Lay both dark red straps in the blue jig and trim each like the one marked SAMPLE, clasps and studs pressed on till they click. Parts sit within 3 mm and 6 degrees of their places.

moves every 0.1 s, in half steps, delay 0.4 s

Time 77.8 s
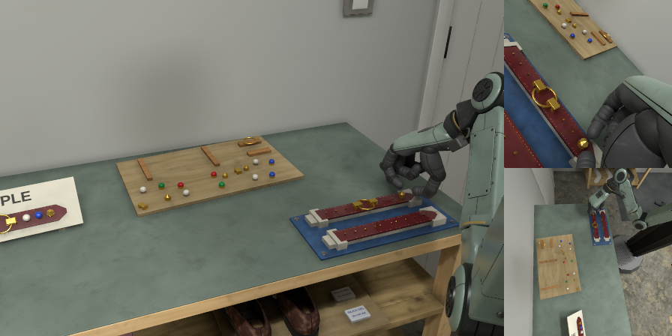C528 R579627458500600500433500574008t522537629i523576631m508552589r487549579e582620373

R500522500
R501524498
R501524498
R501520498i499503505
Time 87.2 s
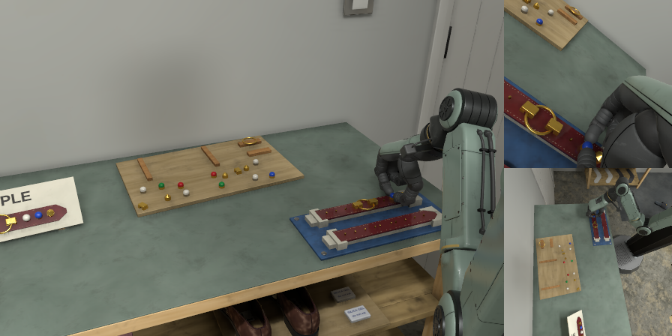C528 R572631459500600500464500593001t522541629i524568631m508552584r487550575e576623364

Rt500495500i499505500
Rt500497500i499506500m500500502r500499502
Rt500499500m500500503r500499503
Rt500501500r500499504
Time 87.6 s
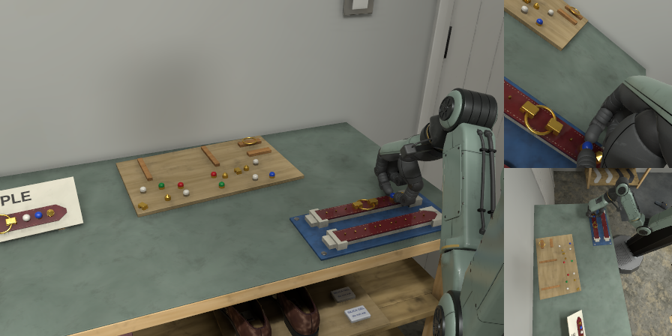C528 R572631459500600500464500593002t522539629i524569631m508552585r487550575e576623364

R500496500m500500503
R501486498
R501482494i500500499r500500501
R506484485
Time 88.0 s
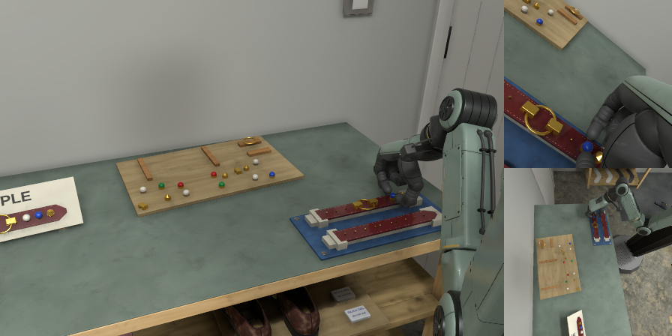C528 R572631459500600500464500593009t522536629i524575631m508552586r487549577e576623364

R507490479
R508496477
R507502483
R503506495
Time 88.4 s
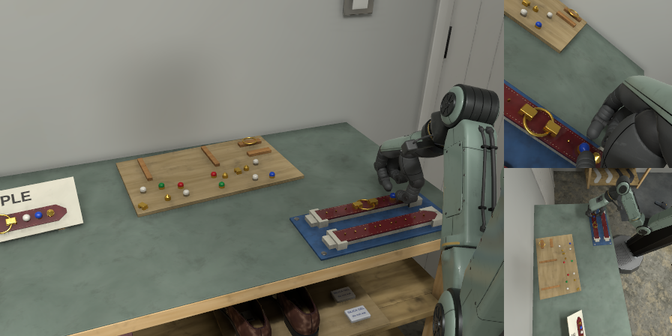C528 R572628458500600500464500593008t522537629i523576631m508552589r487548579e576623365

R500510500
R500516500
R499520497
R499524497
